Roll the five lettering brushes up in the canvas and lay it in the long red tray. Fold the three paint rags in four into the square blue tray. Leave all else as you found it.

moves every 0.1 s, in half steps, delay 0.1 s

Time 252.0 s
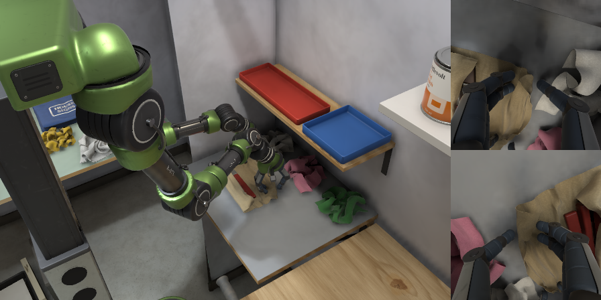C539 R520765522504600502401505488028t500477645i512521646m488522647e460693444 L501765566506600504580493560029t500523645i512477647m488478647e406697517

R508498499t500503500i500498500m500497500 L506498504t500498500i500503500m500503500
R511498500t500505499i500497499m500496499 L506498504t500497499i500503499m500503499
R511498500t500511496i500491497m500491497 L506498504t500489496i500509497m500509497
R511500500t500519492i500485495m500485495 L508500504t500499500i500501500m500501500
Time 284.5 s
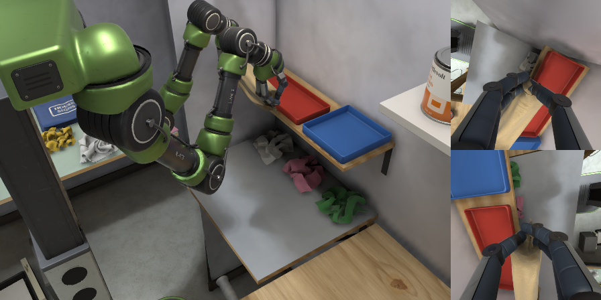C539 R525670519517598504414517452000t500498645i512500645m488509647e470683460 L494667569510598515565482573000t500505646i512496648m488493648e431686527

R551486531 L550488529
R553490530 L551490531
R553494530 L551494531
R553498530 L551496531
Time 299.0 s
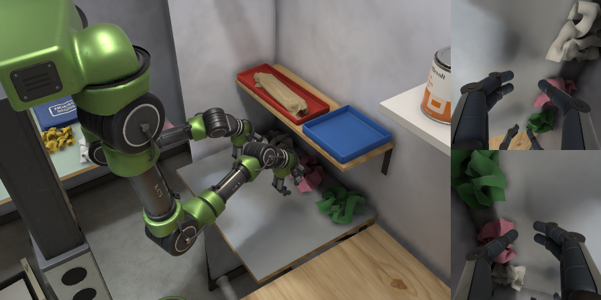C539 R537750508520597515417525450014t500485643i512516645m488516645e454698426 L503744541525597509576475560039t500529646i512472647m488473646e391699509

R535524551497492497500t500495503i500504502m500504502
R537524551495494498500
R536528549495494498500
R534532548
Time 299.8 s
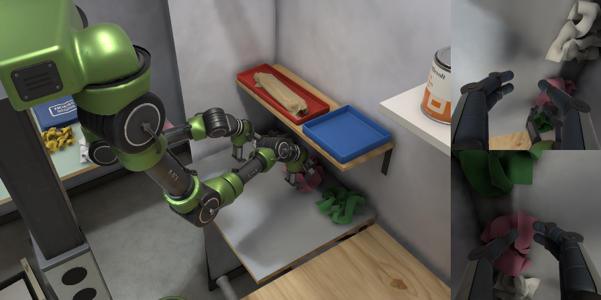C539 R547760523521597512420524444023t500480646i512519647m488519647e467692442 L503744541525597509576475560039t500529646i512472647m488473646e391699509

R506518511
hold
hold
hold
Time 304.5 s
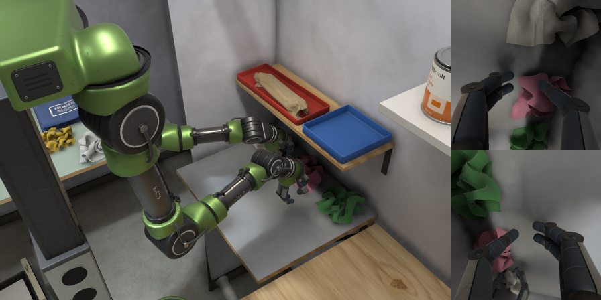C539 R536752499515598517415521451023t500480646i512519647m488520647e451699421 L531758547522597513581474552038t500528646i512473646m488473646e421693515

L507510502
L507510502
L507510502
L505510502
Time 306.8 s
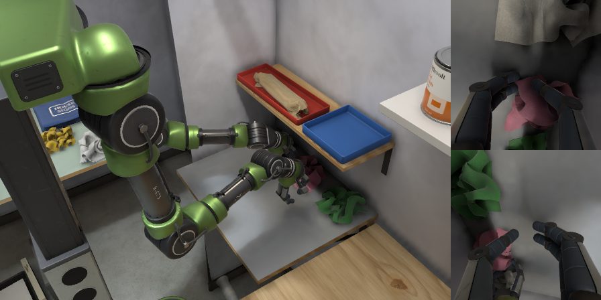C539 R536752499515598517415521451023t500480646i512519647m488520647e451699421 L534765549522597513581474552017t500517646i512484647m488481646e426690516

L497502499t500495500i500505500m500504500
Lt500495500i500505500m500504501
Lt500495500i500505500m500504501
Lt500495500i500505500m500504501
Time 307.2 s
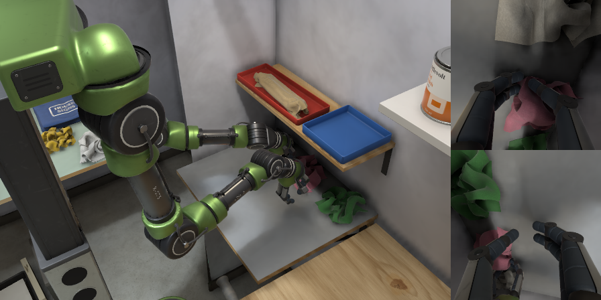C539 R536752499515597517415521451023t500480646i512519647m488520647e451699421 L534765548522597513581474552005t500510646i512490647m488487647e426690516

Lt500494500i500505500m500505500
Lt500494500i500506500m500505500
Lt500493499i500507499m500506500
Lt500499499i500508499m500506500
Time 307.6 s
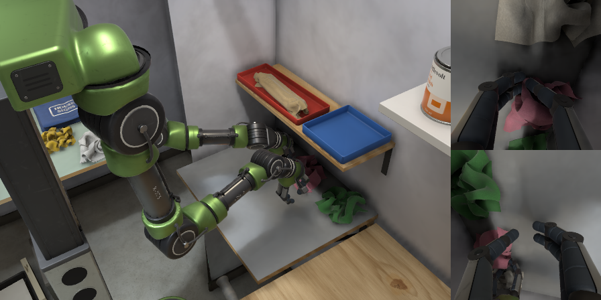C539 R536752499515598517415521451023t500480646i512519647m488520647e451699421 L534765549522597513581474552000t500506647i512492648m488491647e426690516

Lm500506500
Lm500507499
Lt500488495i500508496m500507496
Lt500480490i500513492m500512493
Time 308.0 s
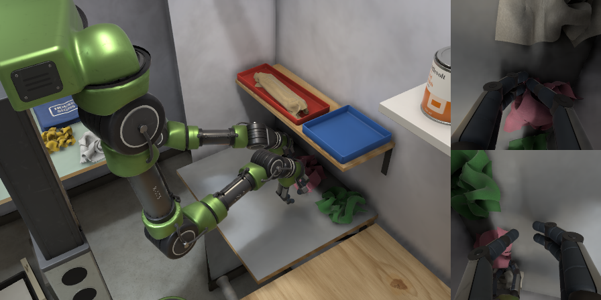C539 R536752499515597517415521451023t500480646i512519647m488520647e451699421 L534765548522597513581474552000t500508646i512496648m488495647e426690516

Lt500474486i500518490m500516491
hold
Li500517491m500517491
R497496497t500492500i500508500m500508500 L490494497
R495494493503502501500t500488500i500512500m500512500 L478488491499498498500
R491492486504502505500 L460480482499496498500
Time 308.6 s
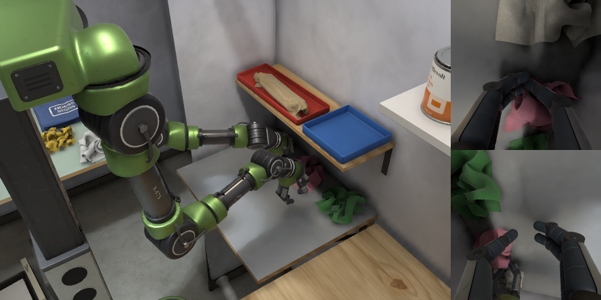C539 R536752499514597517415521451035t500473646i512525647m488525647e451699421 L533765548522597513581474553000t500506646i512497647m488494647e425691516

R486490479506504506500 L443472476499494498500
R483488476507506508500 L431464471497494499500
R480488473506506506500 L426460469497494499500
R481488475507506508500 L427458468497494499500
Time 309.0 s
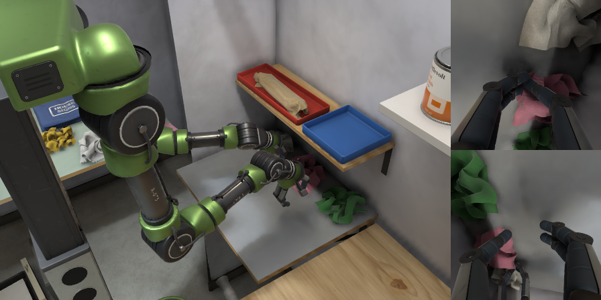C539 R534750496511597520413519454046t500468646i512531647m488531647e448699418 L524760544523596513579474555000t500506646i512497647m488494647e413696513

R483488474507506508500 L427458468498492501500
R483488474507506508500 L430454469498492501500
R483488474505506509500 L433450471
R481486477508508510500 L435446472497494503500
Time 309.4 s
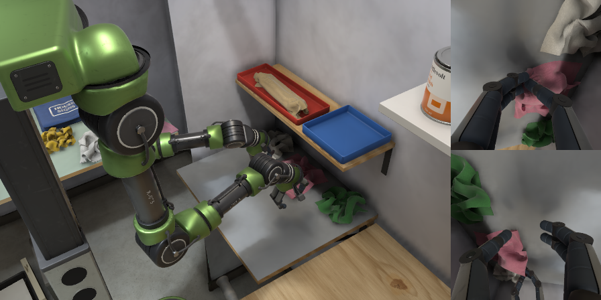C539 R531748491507597524411517458047t500468646i512531647m488531647e445700416 L511751539522597513577474559000t500506646i512497647m488494647e401698510

R479486478508508510500 L437442471497494503500
R478486478508508512500 L438440473497494503500
R478486480508508512500 L440438474497494503500
R479488482507508513500 L443436476497494503500
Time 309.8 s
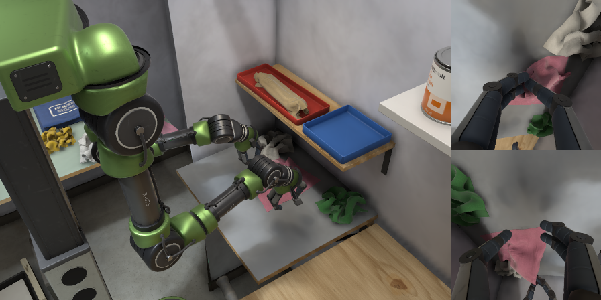C539 R528746488503596528408513463047t500468646i512531647m488531647e443700413 L503743535521597512575476561000t500506646i512497647m488494647e392699509

R478488485507508513500 L447434476497494503500
R478488486507508513500 L452428479497496503500
R479488488508508512500 L459424480497496503500
R479488488508508512500 L467420484497496503500
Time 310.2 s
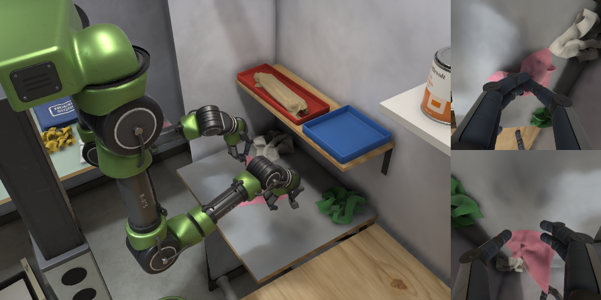C539 R525745486497595531406508467047t500468646i512531647m488531647e440700412 L495732531519598511574478564000t500506646i512497647m488494647e387700508

R479488488508508512500 L475416488
R479488488507508513500 L482414491497498503500
R480488490507508513500 L487412494499498503500
R480488490507508513500 L492412496499498503500
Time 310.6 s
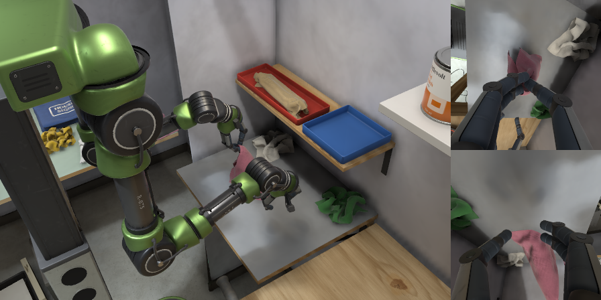C539 R522743485492593536404502473047t500468646i512531647m488531647e439699410 L491717529517598510573480565000t500506646i512497647m488494647e389700508

R480488490508508512500 L494410496499498503500
R478490491508508512500 L494410496499498503500
R478488491508508512500 L494410496499498503500
R478488493507508513500 L492414496499498503500
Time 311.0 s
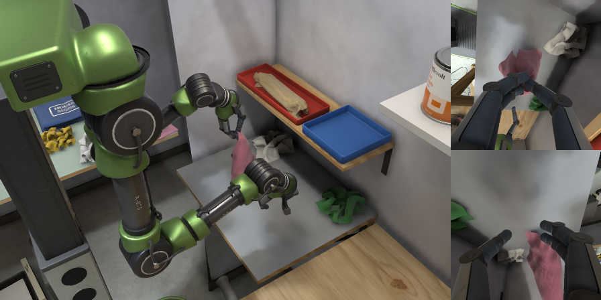C539 R519741483488591540403498476047t500468646i512531647m488531647e436699409 L491704529516598510573481566000t500506646i512497647m488494647e396699509

R480490492507508513500 L493418498
R482492491506506511500 L495428498498498501500
R485492493505506509500 L495440498
L497456499
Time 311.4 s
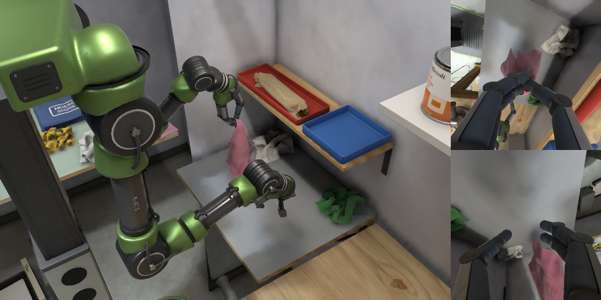C539 R516740482484588544402492480047t500468646i512531647m488531647e435699408 L490692529516598509572482567000t500506646i512497647m488494647e404698509

L497474499
hold
hold
hold
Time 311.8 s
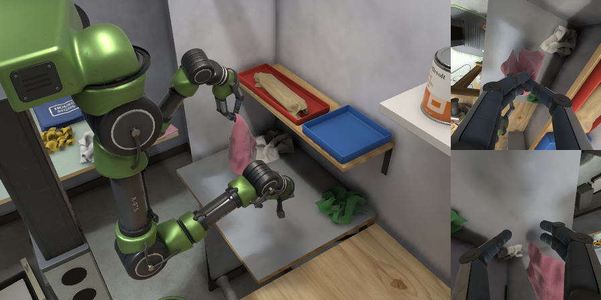C539 R515739482483588544402491481047t500468646i512531647m488531647e434699408 L490689529516598509572482567000t500506646i512497647m488494647e407697509

hold
hold
hold
L496500499
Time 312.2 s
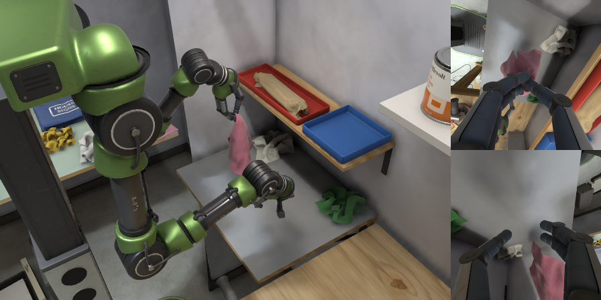C539 R515739482483588544402491481047t500468646i512531647m488531647e435699408 L490689529516598509572482567000t500506646i512497647m488494647e407697509

hold
hold
hold
hold
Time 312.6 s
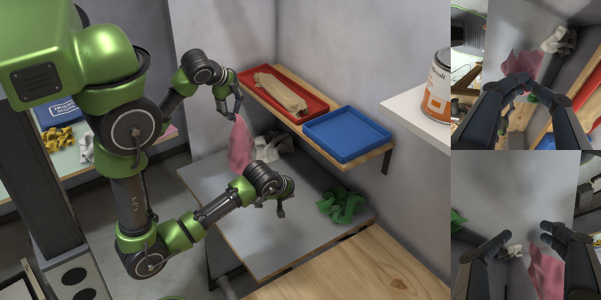C539 R515739482483588544402491481047t500468646i512531647m488531647e435699408 L490689529516598509572482567000t500506646i512497647m488494647e406697509

hold
hold
hold
hold
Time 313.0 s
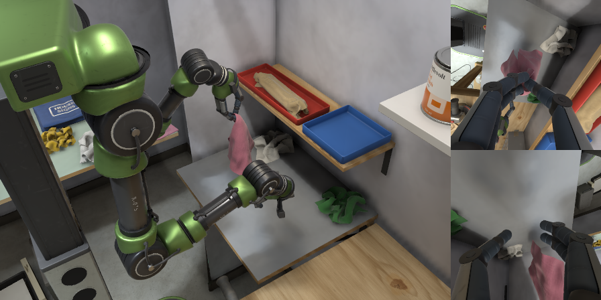C539 R515739482483588544402491481047t500468646i512531647m488531647e435699408 L490689529516598509572482567000t500506646i512497647m488494647e406697509

hold
hold
hold
hold
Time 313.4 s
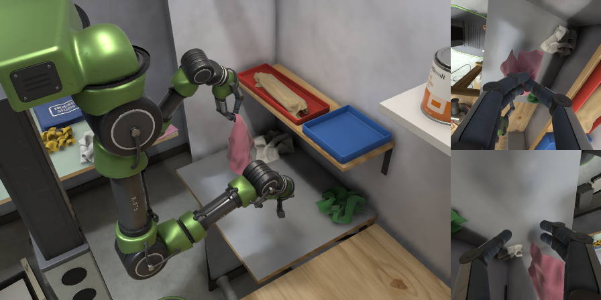C539 R515739482483588544402491481047t500468646i512531647m488531647e435699408 L490689529516598509572482567000t500506646i512497647m488494647e406697509

hold
hold
hold
hold
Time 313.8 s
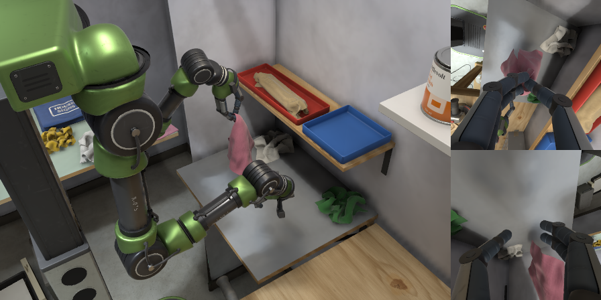C539 R515739482483588544402491481047t500468646i512531647m488531647e435699408 L490689529516598509572482567000t500506646i512497647m488494647e406697509

hold
hold
hold
hold
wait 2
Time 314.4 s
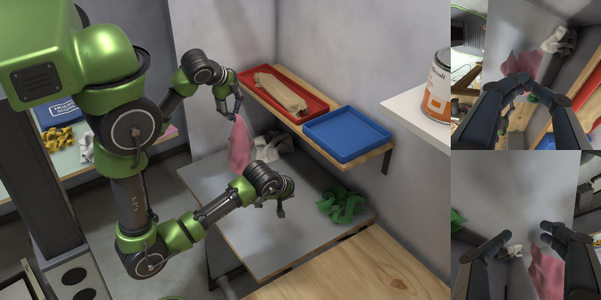C539 R515739482483588544402491481047t500468646i512531647m488531647e435699408 L490689529516598509572482567000t500506646i512497647m488494647e406697509

hold
hold
hold
hold
R493502509506500500500t500498500i500502500m500502500
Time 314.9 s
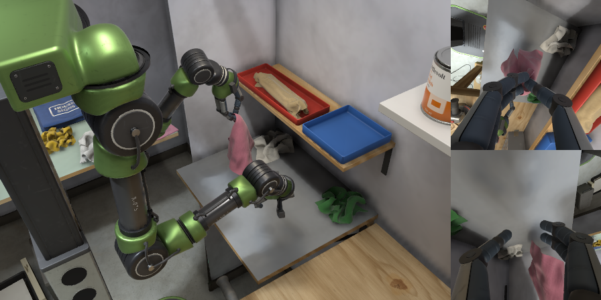C539 R515739482483588544402491481047t500468646i512531647m488531647e435699408 L490689529516598509572482567000t500506646i512497647m488494647e406697509

R490508520513500500500t500497500i500503500m500503500
R484514533522500501500
R481518543527500499500
R479522548530500500500
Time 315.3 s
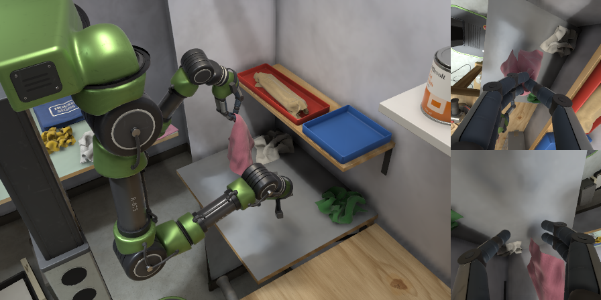C539 R513742488483582554402493480052t500465646i512534647m488534647e433699407 L490689529516598509572482567000t500506646i512497647m488494647e406697509

R479524550532500500500
R480524552532498500500
R480522552532498500500 L498498501
R479522550530498500500
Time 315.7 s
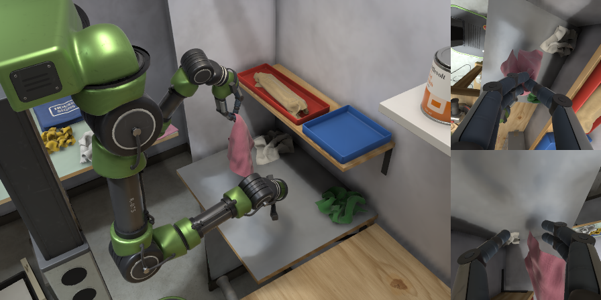C539 R511745495483573566402496478052t500465646i512534647m488534647e432699406 L490689529516598509572482567000t500506646i512497647m488494647e406697509

R480520547530500500500
R484518539525500500500
R487512530519500500500
R491508518
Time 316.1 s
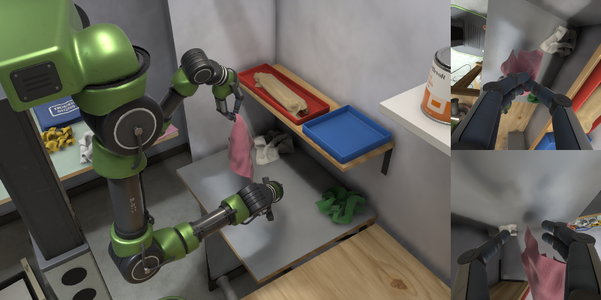C539 R508748502482563575403499478052t500465646i512534647m488534647e432699406 L490689529516598509572482567000t500506646i512497647m488494647e407697509

R494502508506500500500
R497500503
hold
hold
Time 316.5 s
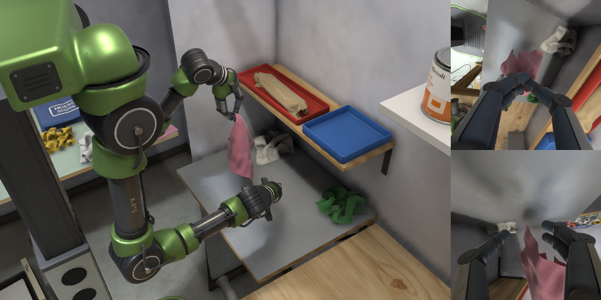C539 R508748504482561577403500478052t500465646i512534647m488534647e432699406 L490689529516598509572482567000t500506646i512497647m488494647e407697509

hold
R497492497 L497500499500492500500
R494484494499502498500 L497502499497486499500
R490472491 L497502499497476497500
R485466488497504499500 L497504499496472495500
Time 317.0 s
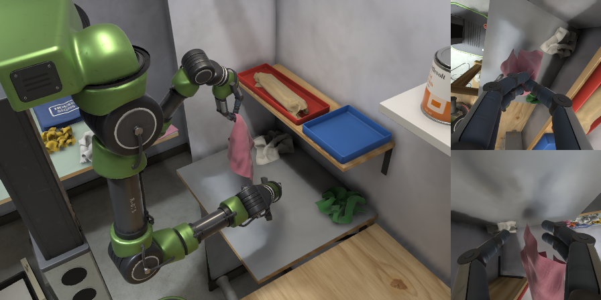C539 R507746503483562577402500478052t500465646i512534647m488534647e431698405 L490690529516598509568483572000t500506646i512497647m488494647e407697509

R485462488 L496504499496468495500
R483460489498504501500 L496506499494466496500
R485458488 L497504499494464496500
R485460488498504501500 L497504499496464495500
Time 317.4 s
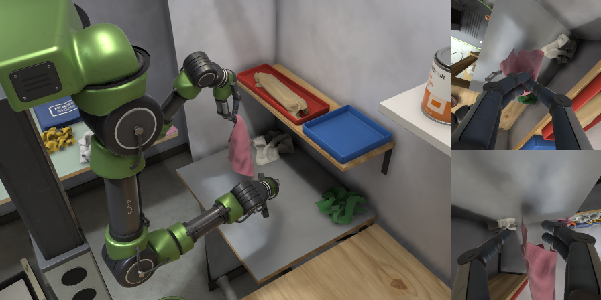C539 R505740501485562577402500480052t500465646i512534647m488534647e428698402 L490691529517598509551484585000t500506646i512497647m488494647e408697508

R485460486 L497504499496464495500
R485460486 L497506499496466495500
R483460487497502499500 L497506499494466494500
R485458488 L497504499494466494500
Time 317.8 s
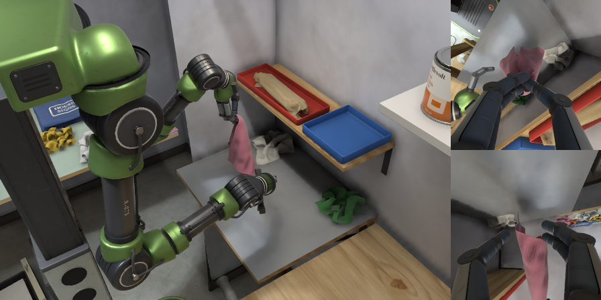C539 R503733499486563576402500482052t500465646i512534647m488534647e426697400 L490692529518598510533485593000t500506646i512497647m488494647e409697508

R485460488497504499500 L497504499496464495500
R485460488 L497504499496464495500
R485462488 L497504499496466495500
R485464488500502500500 L497504499496470495500
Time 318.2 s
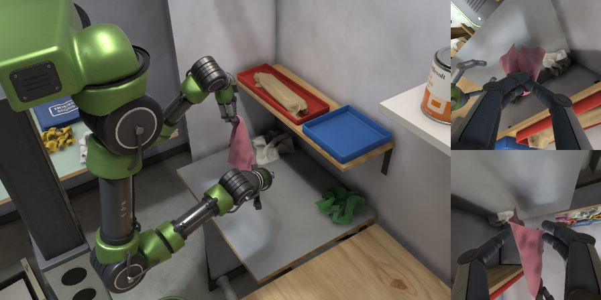C539 R501727497487564576401500483052t500465646i512534647m488534647e423696398 L490693528519598511513486598000t500506646i512497647m488494647e411696507

R488470489500502500500 L496504499497474497500
R489476493 L498502501497480497500
R492484496 L498500501
hold
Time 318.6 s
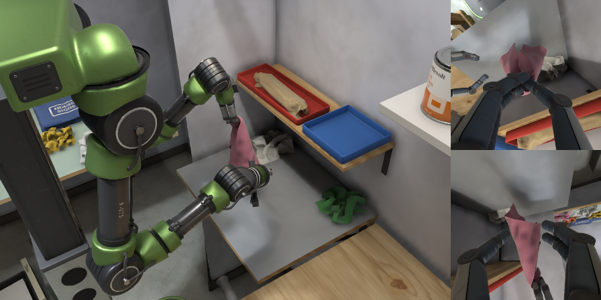C539 R500724496488564576401500484052t500465646i512534647m488534647e422696397 L490693528519597512503488599000t500506646i512497647m488494647e412696507

hold
hold
hold
hold
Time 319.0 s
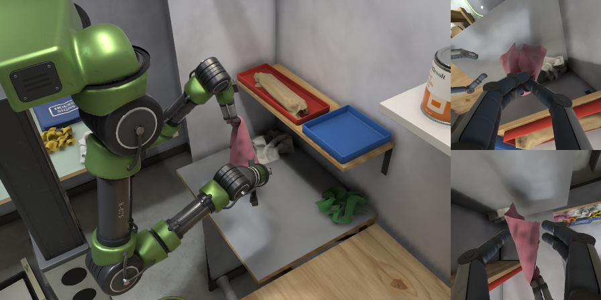C539 R500723496488564576401500484052t500465646i512534647m488534647e422696396 L490693529519597511503488599000t500506646i512497647m488494647e412696507

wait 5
R498504501502500506500t500504500i500496500m500496500
R500508500507498513500t500505500i500495500m500495500
R500514500511494519500t500505500i500495500m500495500
R500518500516492526500t500506500i500495500m500494500
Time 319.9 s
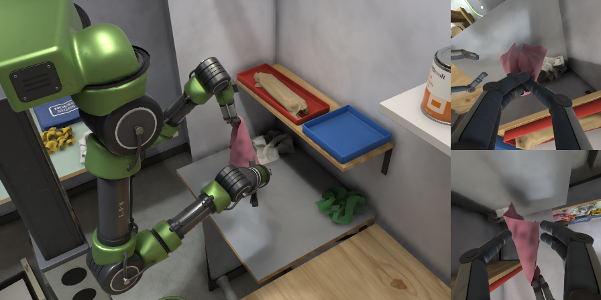C539 R500725496482560578402494483043t500470646i512529647m488530647e422696398 L490693529519597511503488599000t500506646i512497647m488494647e412696507

R500520500517490530500t500505499i500496499m500496499
R501520502518492532500t500515495i500489497m500489497
R501520502518492532500t500501500i500498500m500498500
R500520500517490530500m500501501
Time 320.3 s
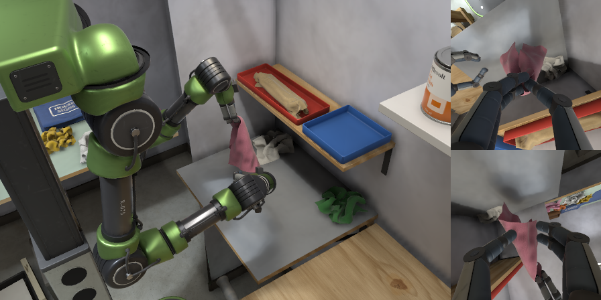C539 R500728496470550582405480477025t500480643i512522645m488522645e425697403 L490693529519597511503488599000t500506646i512497647m488494647e412696507

R500520500519490529500
R500522500519490531500
R499522503519492531500
R499522503518492532500
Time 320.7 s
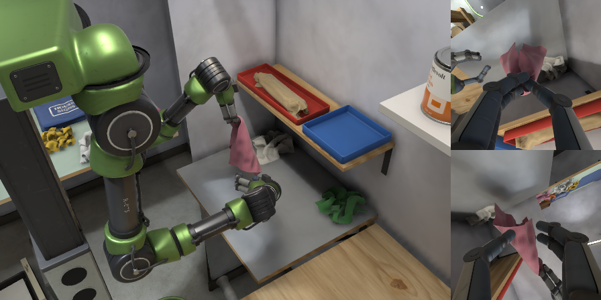C539 R500731497458535584411467470034t500474646i512525647m488525647e429698407 L490693529519597511503488599000t500506646i512497647m488494647e412696507

R501522502518490532500
R499522503518490532500
R496520508517490530500
R490520518516492526500
